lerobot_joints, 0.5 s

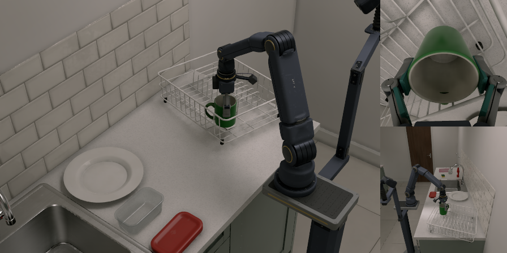R joints 26 21 6 107 -3 52 -58, 478 -139 124, 0 0 -100, -64 77 0, 77. Camera -458 1197 1394, 49 -59 -64, -78 -62 -3
{"j1.pos": 25.7, "j2.pos": 20.9, "j3.pos": 6.1, "j4.pos": 106.8, "j5.pos": -2.5, "j6.pos": 52.3, "j7.pos": -58.4, "grip.pos": 80}

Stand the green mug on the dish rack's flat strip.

{"j1.pos": 25.3, "j2.pos": 23.1, "j3.pos": 5.8, "j4.pos": 108.1, "j5.pos": -3.3, "j6.pos": 49.1, "j7.pos": -57.7, "grip.pos": 67}
